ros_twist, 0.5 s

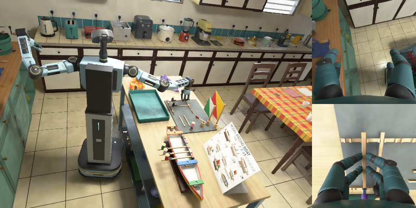R 203 -766 69, 1 -3 -100, -97 -25 0, 3, tips 18 -9 130, 19 10 131, -19 10 131, -19 -9 131. L 231 612 396, 62 11 -78, 8 -99 -7, 112, tips 19 66 131, 19 -66 131, -19 -66 131, -19 66 131. Base. Camera -1438 -245 1211, 79 -12 -60, -3 -99 16

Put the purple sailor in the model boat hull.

right_twist: {linear: {x: -0.023, y: 0.003, z: 0.217}, angular: {x: -0.53, y: -0.10, z: 0.06}}
right_gripper: {position: 0.000}
right_thumb: {thumb_x: 0.000, thumb_y: 0.000, thumb_z: 0.000}
right_index: {index_x: 0.000, index_y: 0.000, index_z: 0.000}
right_middle: {middle_x: 0.000, middle_y: 0.000, middle_z: 0.000}
right_ring: {ring_x: 0.000, ring_y: 0.000, ring_z: 0.000}
left_twist: {linear: {x: -0.001, y: 0.001, z: 0.000}, angular: {x: 0.00, y: 0.00, z: 0.00}}
left_gripper: {position: 0.112}
left_thumb: {thumb_x: 0.000, thumb_y: 0.000, thumb_z: 0.000}
left_index: {index_x: 0.000, index_y: 0.000, index_z: 0.000}
left_middle: {middle_x: 0.000, middle_y: 0.000, middle_z: 0.000}
left_ring: {ring_x: 0.000, ring_y: 0.000, ring_z: 0.000}
cmd_vel: {linear: {x: 0.000, y: 0.000}, angular: {z: 0.000}}
